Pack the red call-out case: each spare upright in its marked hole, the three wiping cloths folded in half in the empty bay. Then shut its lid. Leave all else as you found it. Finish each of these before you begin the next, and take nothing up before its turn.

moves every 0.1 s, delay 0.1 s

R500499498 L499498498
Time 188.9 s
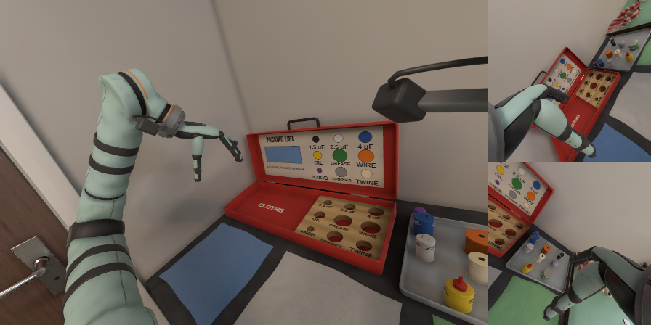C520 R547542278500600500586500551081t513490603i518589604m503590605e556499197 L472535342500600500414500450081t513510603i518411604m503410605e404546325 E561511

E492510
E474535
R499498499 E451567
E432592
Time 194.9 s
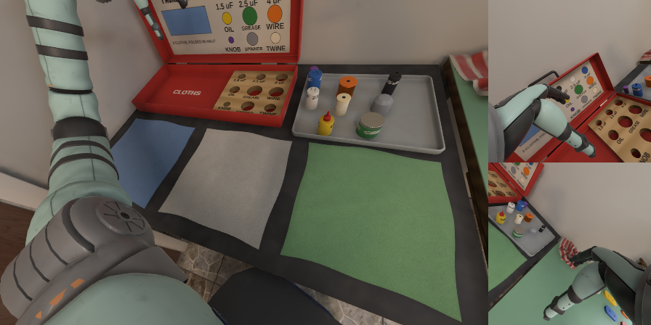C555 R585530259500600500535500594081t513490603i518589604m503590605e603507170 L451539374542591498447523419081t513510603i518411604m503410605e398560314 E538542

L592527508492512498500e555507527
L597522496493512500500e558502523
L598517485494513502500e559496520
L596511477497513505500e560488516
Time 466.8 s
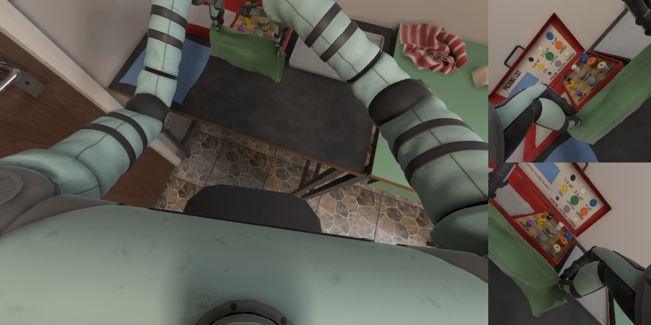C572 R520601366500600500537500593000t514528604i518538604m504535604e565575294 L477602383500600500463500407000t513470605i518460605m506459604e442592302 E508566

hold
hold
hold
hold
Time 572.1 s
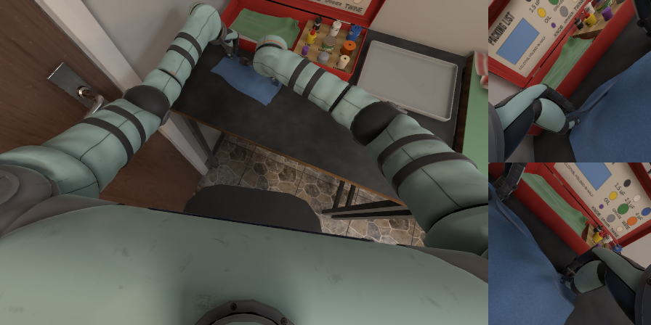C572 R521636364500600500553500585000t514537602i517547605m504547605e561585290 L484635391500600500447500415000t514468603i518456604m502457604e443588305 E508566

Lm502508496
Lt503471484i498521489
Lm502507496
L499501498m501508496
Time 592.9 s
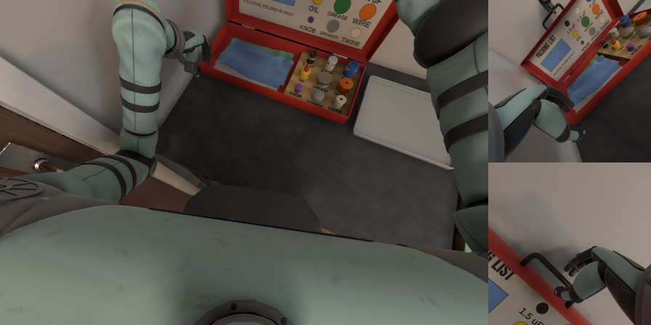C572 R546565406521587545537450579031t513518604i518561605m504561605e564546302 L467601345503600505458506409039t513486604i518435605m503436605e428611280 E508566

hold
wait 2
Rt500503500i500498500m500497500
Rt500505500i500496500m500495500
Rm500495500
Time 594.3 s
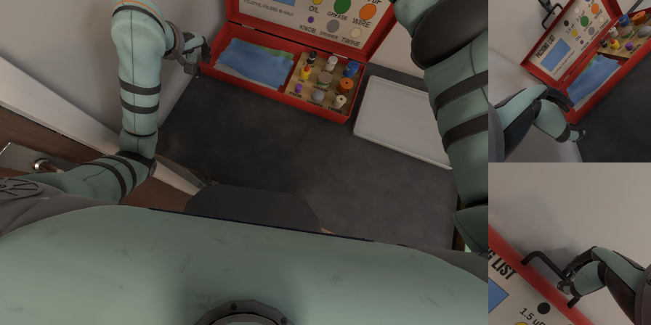C572 R546566406521587545537450578009t513528604i518550605m504548606e564546302 L467601344502600505458505409039t513486604i518435605m503436605e428611280 E508566

Rt500499500i500495500
Rt500503499i500499499m500498499
Rt501509497i499496498m500496498
Rt501515496i499493497m500494498
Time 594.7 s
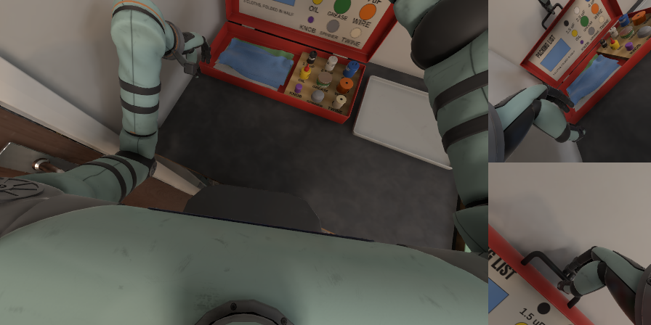C572 R546566406521587545537450578008t513528605i518548606m504549605e564546302 L467601344502600505458505409039t513486604i518435605m503436605e428611279 E508566

R500498498t501515495i499491497
Rm500494498
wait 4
R500497497
hold
hold
R499497494
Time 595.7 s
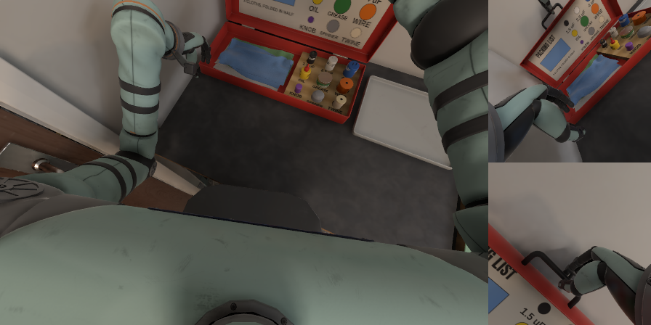C573 R546566406521587545536450579004t512530604i517547605m503547605e564546301 L467601344502600505458505409039t513486604i518435605m503436605e427611279 E508566

R498496491501500500500
R496495487502500499500
R495495484502500499500
R493496481502500499500e511503498
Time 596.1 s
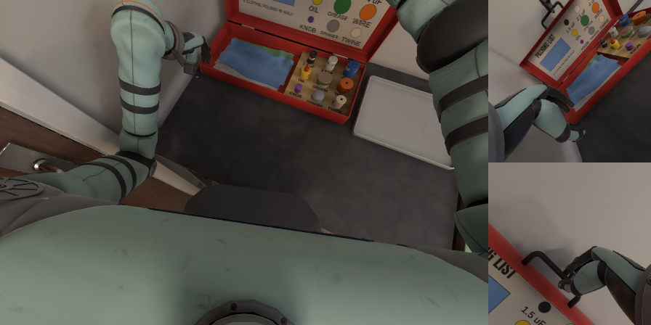C573 R544565403522585547536448578004t513530604i517547605m503547605e567548301 L467601344502600505458505409039t513486604i518435605m503436605e427611279 E508566

R492496478502500499500
R491497476502500499500
R491497477503501499500
R491498477503501499500
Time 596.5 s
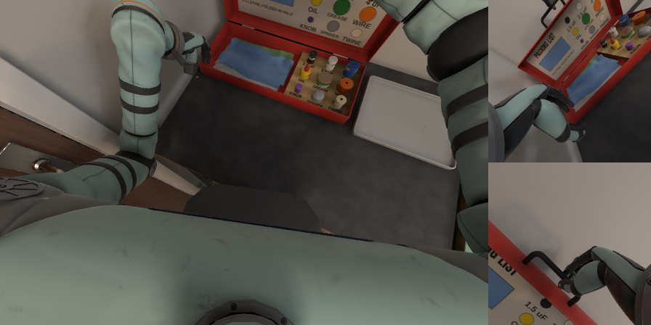C573 R540565394523583550535445576004t513530604i517547605m503547605e573551299 L467601344502600505458505409039t513486604i518435605m503436605e428611279 E508566

R491499477502500499500
R491500477502500499500
R491501477503500499500e503509498
R491502477503500499500e502508498
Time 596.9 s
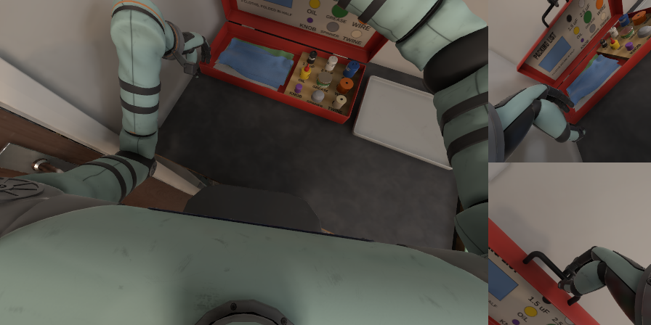C573 R536566385525580554534441573005t513529605i517546605m503547605e576556298 L467601344502600505458505409039t513486604i518435605m503436605e427611279 E508566

R491502478502500498500
R491503478502500499500t500516494i500494497
R491504478502501499500
R492503480502501499500
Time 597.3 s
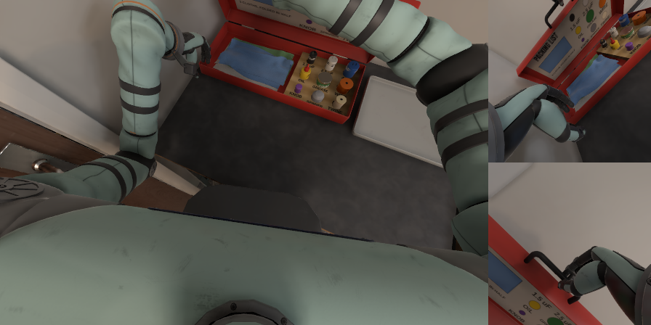C573 R532568376526578557533437570004t513529605i517546604m503546605e577561296 L467601344502600505458505409039t513486604i518435605m503436605e427611279 E508566

R493502483502500499500
R495501487
R496499490501500500500
R498498493
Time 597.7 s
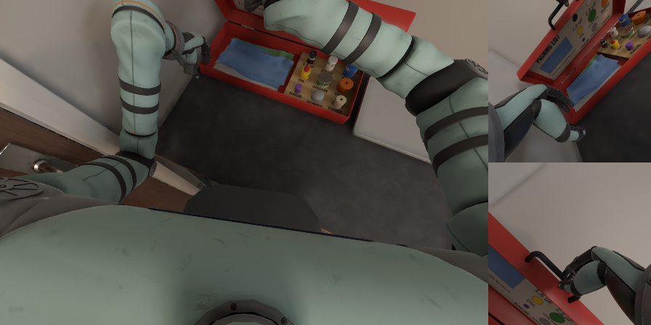C573 R529571370527576559532435569005t513529605i517546604m503546605e576567295 L467601344502600505458505409039t513486604i518435605m503436605e427611279 E508566

hold
hold
hold
R499497495
R497498493500500499500i500495498m501495497
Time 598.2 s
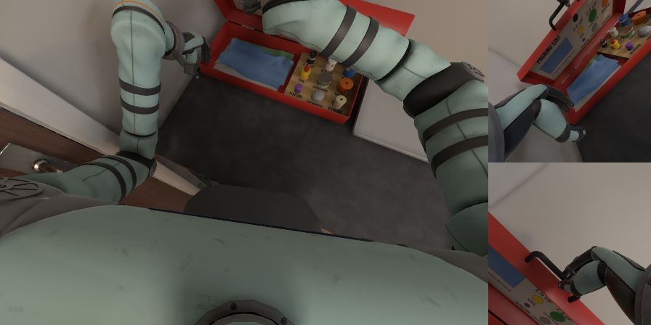C573 R529571370527576559532435569004t513529605i517546604m503546605e576568295 L467601344502600505458505409039t513486604i518435605m503436605e427611279 E508566

R496500490501500499500e499501500
R495501487502500499500
R494503485502500499500
R492506483502500499500
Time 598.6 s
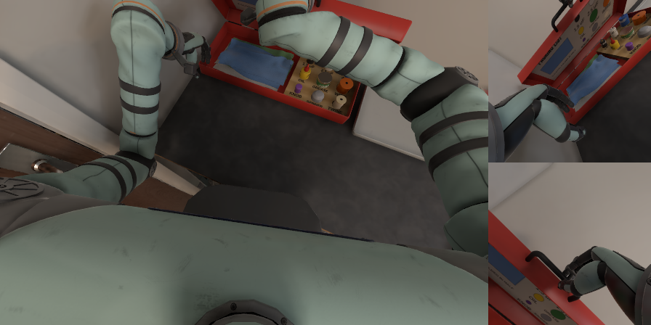C573 R528573366528574561531433567005t513529605i518546604m504546605e576569294 L467601344502600505458505409039t513486604i518435605m503436605e427611279 E508566

R492508480502500499500
R491510480503500499500
R491511480503500499500
R491512480503500499500e496513494
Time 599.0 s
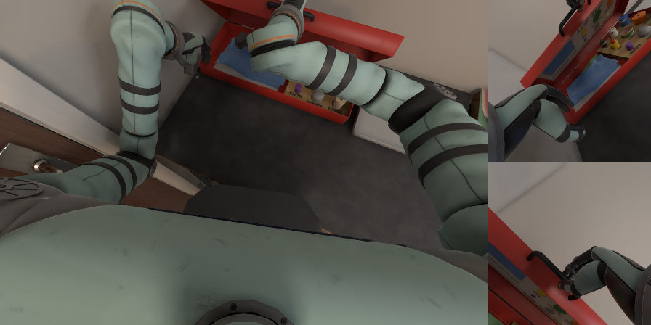C573 R524578359530571564530430564005t512529605i518546604m504547605e574576291 L467601344502600505458505409039t513486604i518435605m503436605e427611279 E508566

R492513481503500499500e496512495
R492514482502500498500e496514494
R492516482502500498500e495514493
R493516483503500499500
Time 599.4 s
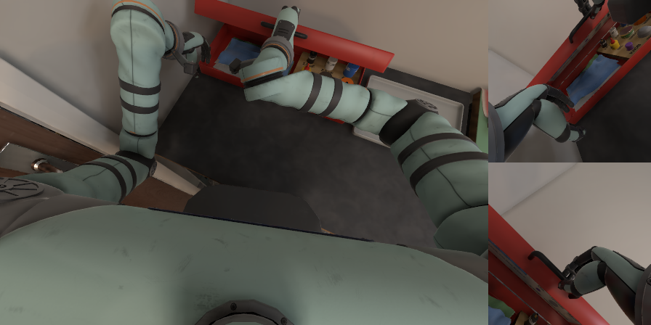C573 R521585352531568567528426561005t512529605i518547604m504547605e573583289 L467601344502600505458505409039t513486604i518435605m503436605e427611279 E508566

R493517484503500499500
R493518485503500499500
R494519486503500499500
R494519487502500498500
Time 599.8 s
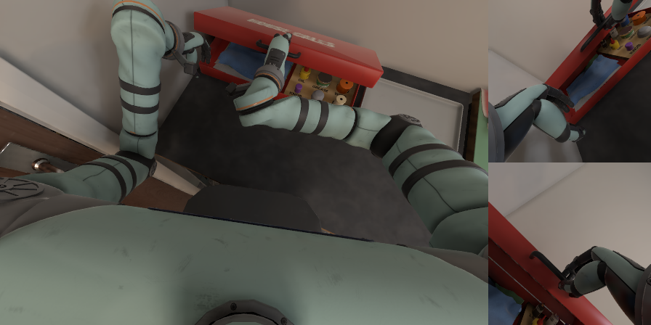C572 R518594347532563570527423557005t512529605i518547604m504547605e571589285 L467601344502600505458505409039t513486604i518435605m503436605e427611279 E508566

R494520488502500498500t501517494i500495499e496509494
R495520488503500499500e496508494
R496520490502500499500e496508493
R496520491502500499500e495508494
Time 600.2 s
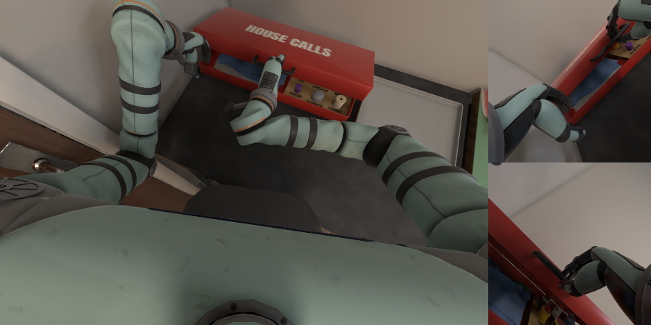C572 R516604342534560573525420554005t512530605i518547605m504547605e569594282 L467601344502600505458505409039t513486604i518435605m503436605e427611280 E508566

R497519492502500499500
R498517494502500499500
R498515495502500499500e495509491
R498512496e496509491
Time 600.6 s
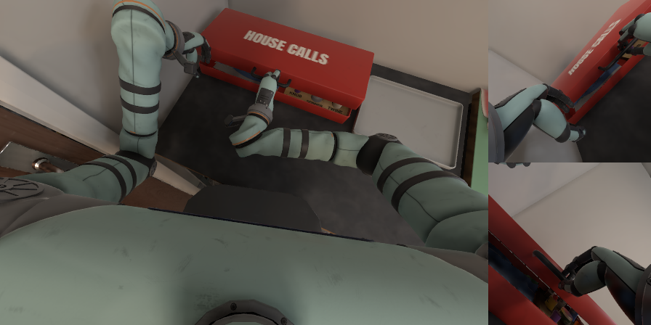C572 R515612340535556575524417551005t512529605i518547605m504547605e567598279 L467601344502600505458505409039t513486604i518435605m503436605e428611280 E508566

R499508497501500500500e497505496
R499504498501500500500
R500501498
Rt503517494
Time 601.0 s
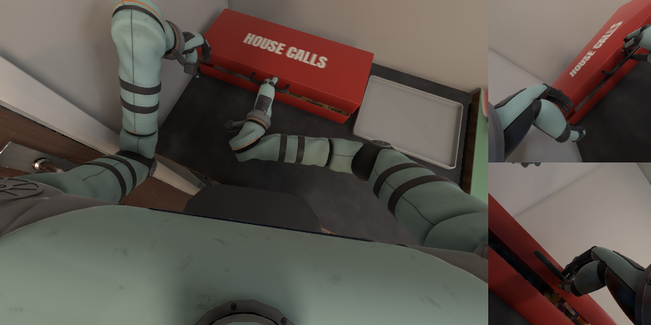C572 R515616339535555576523416550005t512529605i518547605m504547605e566601276 L467601344502600505458505409039t513486604i518435605m503436605e427611280 E508566

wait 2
R500498499
R499500499
R499501498
R500501498501500500500
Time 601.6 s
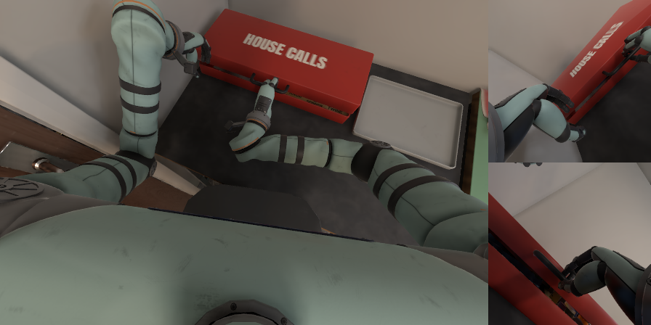C572 R515617339535555576523417550005t512529605i518547605m504547605e566601276 L467601344502600505458505409039t513486604i518435605m503436605e427611280 E508566

R499501498
R499502498
R500502498
R500501498
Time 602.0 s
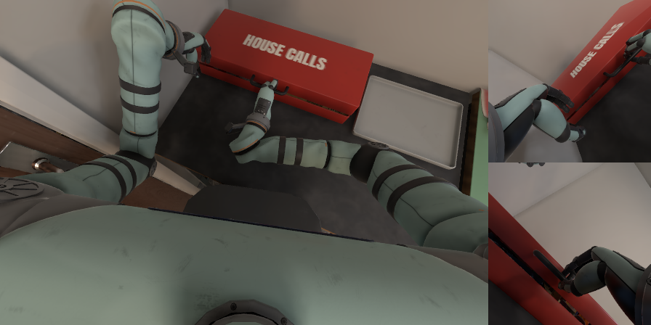C572 R515618339535554576523416549005t512529605i518547605m504547605e565601275 L467601344502600505458505409039t513486604i518435605m503436605e428611280 E508566

R499501499501500499500
R499501499
R500501498
R500502498t503518493
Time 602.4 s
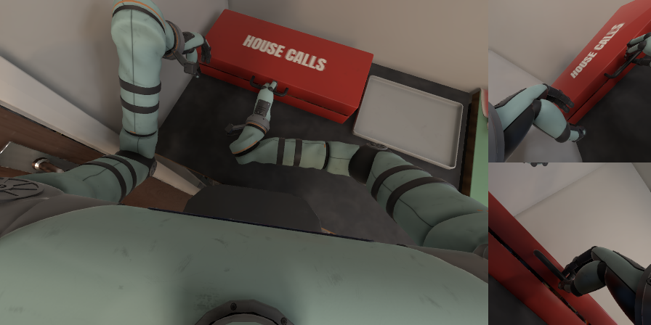C572 R515620339536553577522415548005t512529605i518547605m504547605e565602275 L467601344502600505458505409039t513486604i518435605m503436605e428611280 E508566

R499502499
R499501498
R500501498501500500500
R500502499
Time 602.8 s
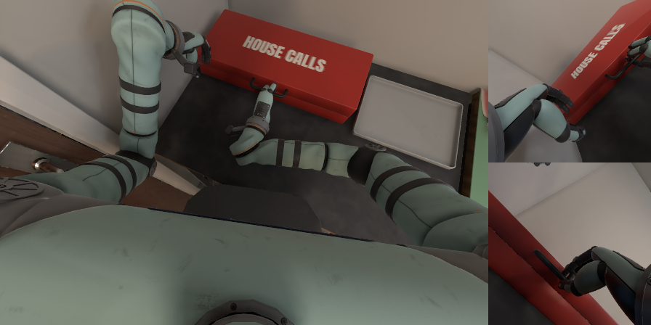C572 R515621338536553577522415548005t512530605i518547605m504548605e564602274 L467601344502600505458505409039t513486604i518435605m503436605e427611280 E508566

hold
hold
Rt503514494i499492497m499492497
hold
R499499498
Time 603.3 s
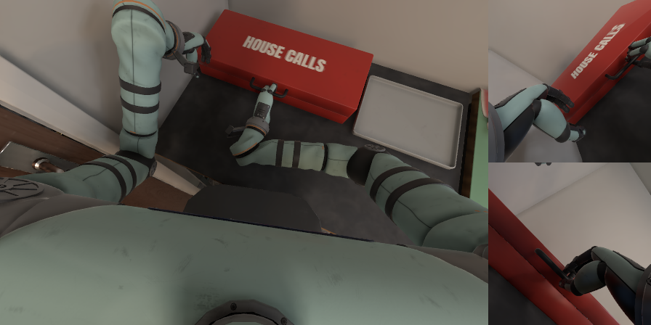C572 R515622339536552577522415548004t513532604i518549606m504549606e564602274 L467601344502600505458505409039t513486604i518435605m503436605e428611280 E508566

R500500498t502507498i500496499m501496498
R500499498t500499500i500499500m501500500
R500497498i500501500m501501500
R500496499t500498500i500501499m500501499
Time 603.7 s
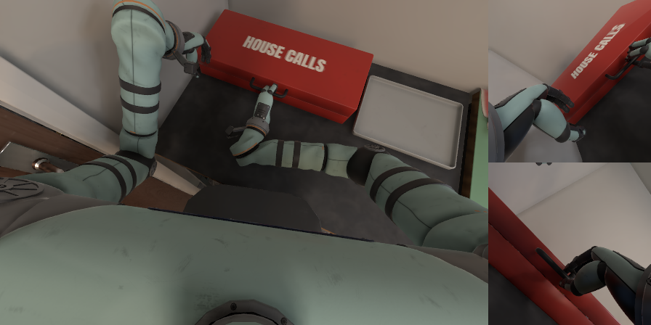C572 R515622338536552577522415548006t513532604i519550606m503550606e564603274 L467601344502600505458505409039t513486604i518435605m503436605e428611280 E508566

R500496499t500498500i500502499m500502499
R500496499t500498500i500503500m500503500
Rt501491500i500508500m500508500
Rt501484500i500512500m500511500
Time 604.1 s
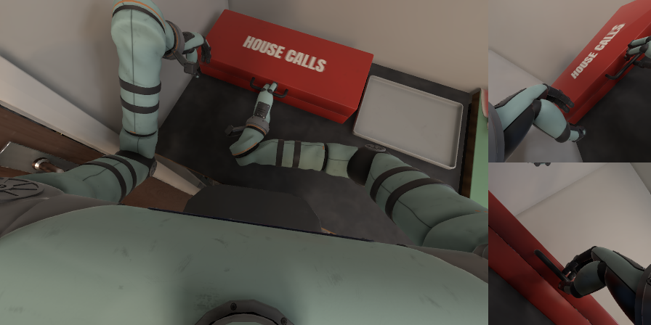C572 R515621338536553577522415548012t512528604i518552605m503552605e564602274 L467601344502600505458505409039t513486604i518435605m503436605e428611280 E508566

Rt500487500
Rt500494500i499505500
R500498498
R499496496
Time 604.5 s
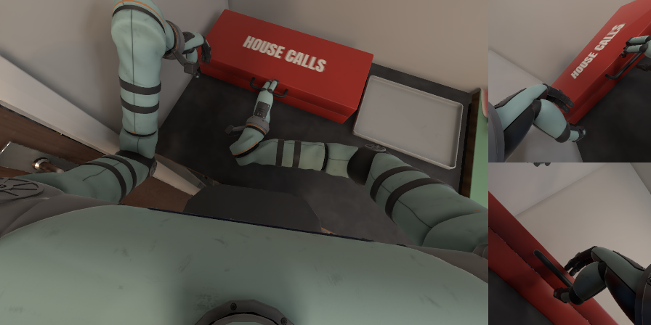C572 R515621339536553577522415548036t513515604i518563605m503563605e564602274 L467601344502600505458505409039t513486604i518435605m503436605e428611280 E508566

R498494493
R496493490
R495491487
R495489485
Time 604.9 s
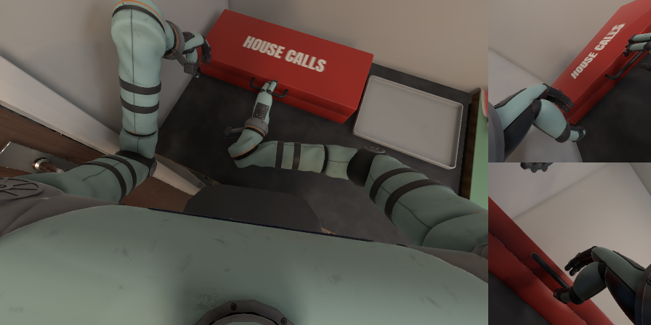C572 R513619336536553577522415548036t513515604i518563605m503563605e564603273 L467601344502600505458505409039t513486604i518435605m503436605e428611280 E508566

R495487484499500501500
R496486483497500502500
R498486483495500502500
R500485484494500503500
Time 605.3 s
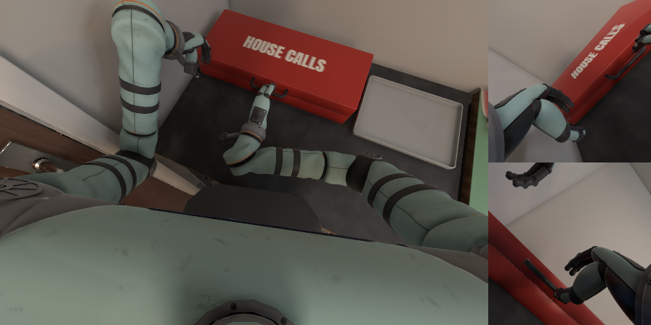C572 R511614329535555576523417550036t513515604i517563605m503563605e564606270 L467601344502600505458505409039t513486604i518435605m503436605e428611280 E508566

R502485484493500503500
R503485484493500503500
R504485484494501503500
R504485485494501503500
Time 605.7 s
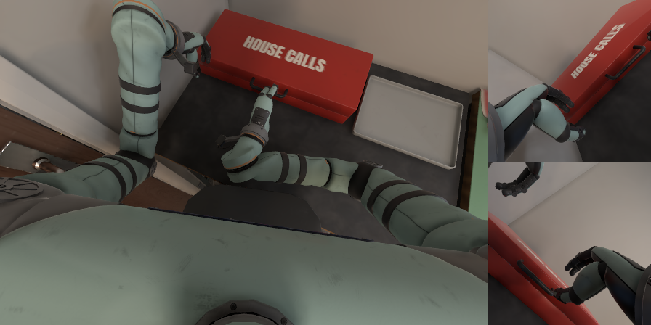C572 R511609322531565569527424559036t513515604i517563605m503563605e564609266 L467601344502600505458505409039t513486604i518435605m503436605e428611280 E508566

R504486486494500502500
R504488487495500502500
R503490490497501502500
R502493493498501501500
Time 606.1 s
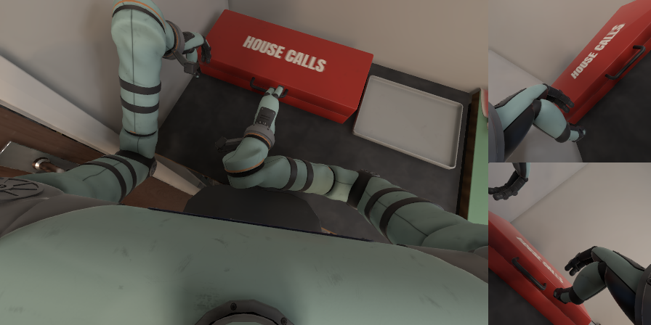C572 R513603316529572563530431566036t513515604i517563605m503563605e563611262 L467601344502600505458505409039t513486604i518435605m503436605e428611280 E508566

R501495496498500500500
R501497498499500500500
hold
R500499499
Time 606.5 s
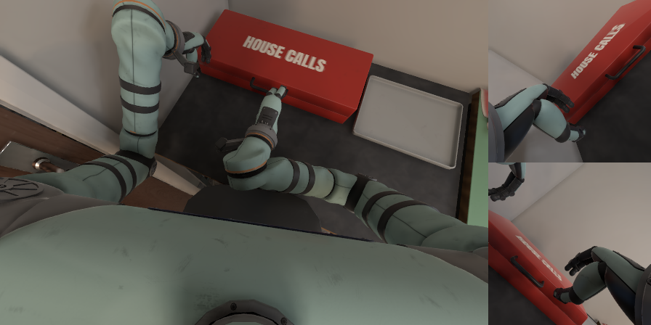C572 R513601314528575560531433568036t513515604i517563605m503563605e562612261 L467601344502600505458505409039t513486604i518435605m503436605e428611280 E508566

hold
hold
hold
hold
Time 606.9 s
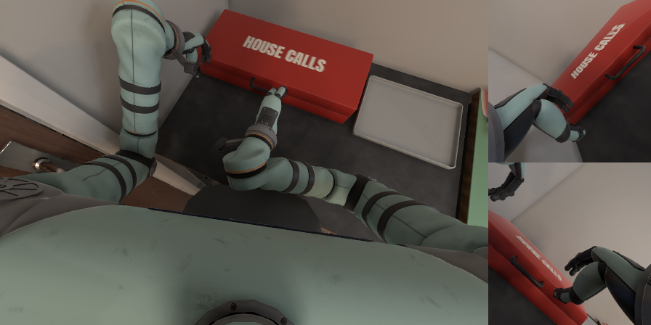C572 R513601314528574560531433568036t513515604i517563605m503563605e562612260 L467601344502600505458505409039t513486604i518435605m503436605e428611280 E508566

hold
hold
hold
hold
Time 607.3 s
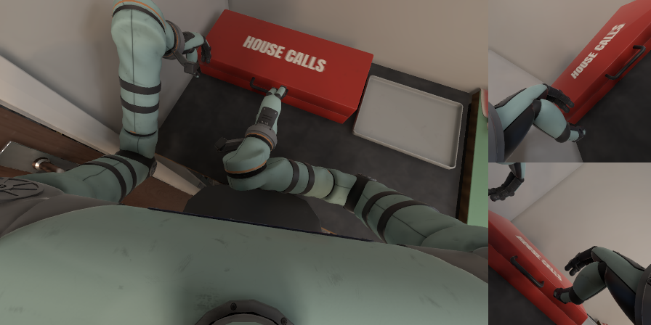C572 R513602314528574560531433567036t513515604i517563605m503563605e562612260 L467601344502600505458505409039t513486604i518435605m503436605e428611280 E508566

done
